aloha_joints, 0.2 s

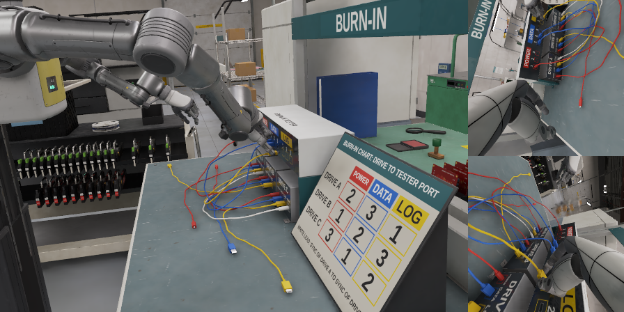R joints 79 42 -110 84 -13 -4 58, 725 -32 187, 59 2 -81, 0 100 2, 3, tips 16 37 134, 17 65 137, 7 49 68, -11 47 60. L joints -6 81 -30 128 8 -42 26, 510 462 206, 35 45 -82, -80 60 0, 15, tips 15 -29 135, 16 -73 136, 7 -47 80, -11 -44 71. Torso joints 908. Base. Camera 458 -1206 523, 12 95 -28, 99 -15 -7
[-0.100, 1.418, -0.518, 2.226, 0.139, -0.725, 0.458, 0.14, 0.015, -0.029, 0.135, 0.016, -0.073, 0.136, 0.007, -0.047, 0.080, -0.011, -0.044, 0.071, 1.374, 0.731, -1.917, 1.465, -0.223, -0.067, 1.008, 0.03, 0.016, 0.037, 0.134, 0.017, 0.065, 0.137, 0.007, 0.049, 0.068, -0.011, 0.047, 0.060, 0.908, 0.000, 0.000, 0.000]

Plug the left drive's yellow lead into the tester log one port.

[-0.099, 1.417, -0.519, 2.226, 0.140, -0.726, 0.458, 0.14, 0.015, -0.029, 0.135, 0.016, -0.073, 0.136, 0.007, -0.047, 0.080, -0.011, -0.044, 0.070, 1.357, 0.723, -1.893, 1.432, -0.225, -0.037, 0.992, 0.00, 0.021, 0.052, 0.129, 0.019, 0.050, 0.132, 0.007, 0.049, 0.068, -0.011, 0.047, 0.060, 0.908, 0.000, 0.000, 0.000]
